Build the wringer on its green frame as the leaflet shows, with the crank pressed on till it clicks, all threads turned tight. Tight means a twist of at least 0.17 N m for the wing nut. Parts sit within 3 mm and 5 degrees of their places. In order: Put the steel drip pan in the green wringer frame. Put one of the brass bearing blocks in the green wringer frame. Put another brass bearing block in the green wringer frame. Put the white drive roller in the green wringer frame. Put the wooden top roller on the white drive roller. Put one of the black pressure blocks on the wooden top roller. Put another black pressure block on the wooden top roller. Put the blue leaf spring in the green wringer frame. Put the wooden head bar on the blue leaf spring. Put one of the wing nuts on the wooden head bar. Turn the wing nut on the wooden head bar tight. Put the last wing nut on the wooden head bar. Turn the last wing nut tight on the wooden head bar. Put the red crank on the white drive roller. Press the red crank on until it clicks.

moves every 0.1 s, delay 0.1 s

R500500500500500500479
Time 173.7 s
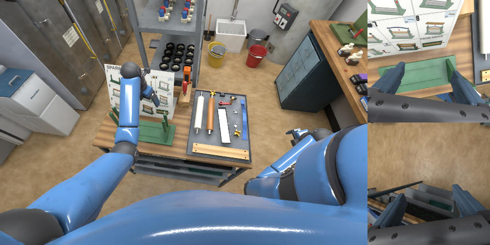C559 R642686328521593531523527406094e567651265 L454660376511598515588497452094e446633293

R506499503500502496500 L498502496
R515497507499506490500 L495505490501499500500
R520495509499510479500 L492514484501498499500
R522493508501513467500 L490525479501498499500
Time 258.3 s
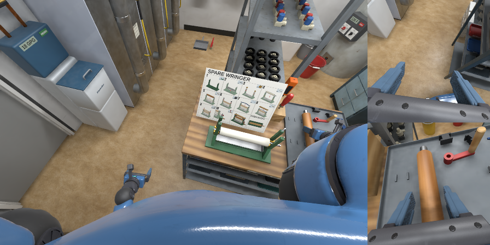C559 R684698354518569570597500474060e606628281 L440718301502574567599507489094e454641191

hold
R500501500
hold
hold
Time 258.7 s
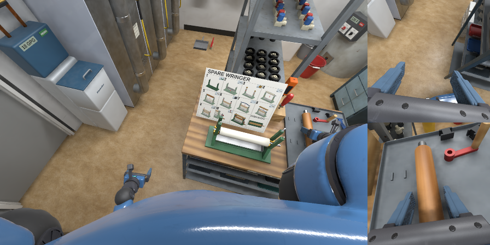C559 R684700355518570569597500474060e608627281 L440718301502574567599507489094e454641191

R500499500500501500460
R500500500500501500460
R500500500500500500460
hold
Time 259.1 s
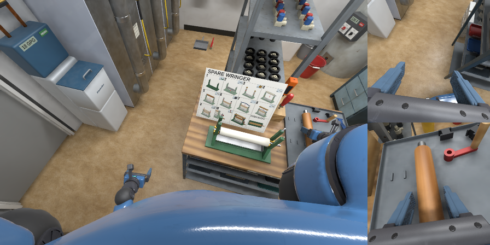C559 R684700355519570569596500474060e607627281 L440718301502574567599507489094e454641191

hold
R500500500500500500460
R500499500500500500490
R500493499500500500490
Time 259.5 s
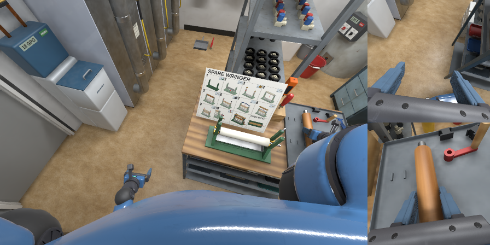C559 R684700355519570569596500474044e607627281 L440718301502574567599507489094e454641191

R500484499500500500490
R500473500
R499465500
R499462499
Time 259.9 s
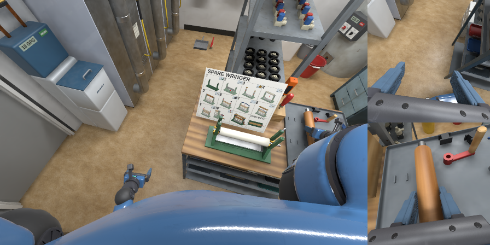C559 R684694354519570569596500474044e604631279 L439717301502574567599507489094e453641191

R500461500
R500467500
R500474500
R500484500
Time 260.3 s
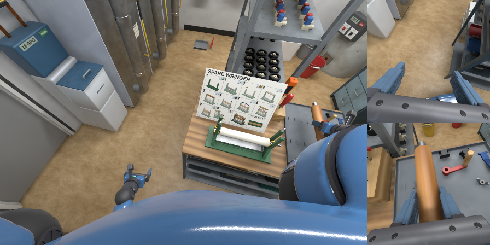C559 R684678354519570569596500474044e601633278 L440718301502574567599507489094e454641191

hold
hold
hold
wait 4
R499497499
